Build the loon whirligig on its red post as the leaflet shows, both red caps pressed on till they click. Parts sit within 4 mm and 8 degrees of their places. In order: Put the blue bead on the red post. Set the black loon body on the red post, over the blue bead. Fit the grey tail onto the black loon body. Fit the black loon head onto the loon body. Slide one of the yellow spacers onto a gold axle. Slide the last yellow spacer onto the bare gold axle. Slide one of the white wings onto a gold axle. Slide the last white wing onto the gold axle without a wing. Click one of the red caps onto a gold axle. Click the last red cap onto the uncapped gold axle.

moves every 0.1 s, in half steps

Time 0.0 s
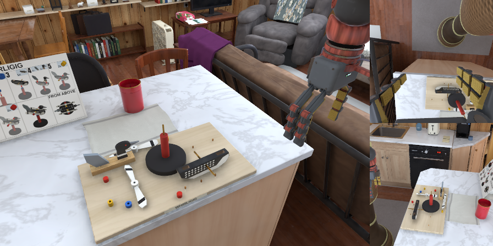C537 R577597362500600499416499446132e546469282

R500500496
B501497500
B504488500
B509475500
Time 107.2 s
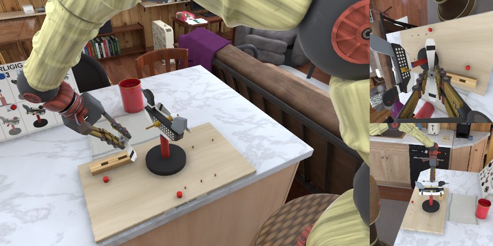C537 R455628396549581532428558462021e497508333

R508494506523496467500
R508498504521496467500
R508496504521496467500
R508496506521496467500
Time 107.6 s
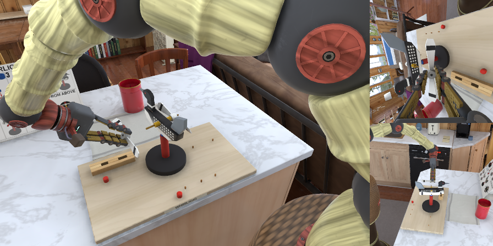C537 R456626397565562543445578470021e488518331

R508496504521496467500
R508496504523496467500
R508494504523496467500
R508496504521496465500
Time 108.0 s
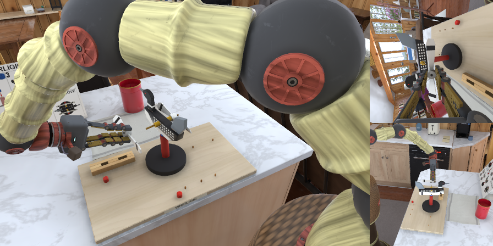C537 R457625398576539553466592481021e480530330

R510494504521496467500
R510496504521494467500
R510496504521494468500
R512496506519496470500
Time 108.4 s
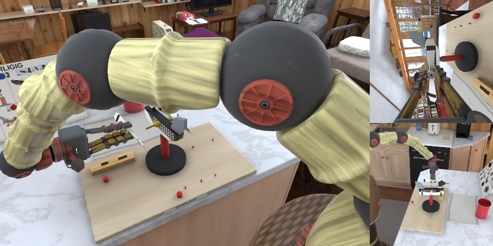C537 R458624399580513559489599494021e475543329

R516496510515498474500
R522498515510498484500
R524500515506498492500
R520500510
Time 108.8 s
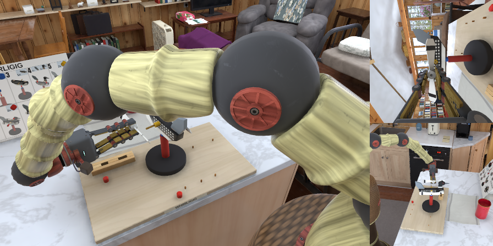C537 R461623402580501560499600500021e475549331

R514502504500500498500
R508500502
hold
hold
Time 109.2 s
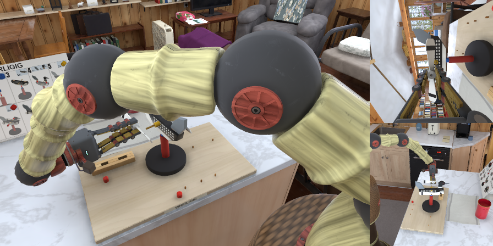C537 R462623403580500560500600500021e475549332

R504502500
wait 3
R506502498
R510506496
R512508496500502500500
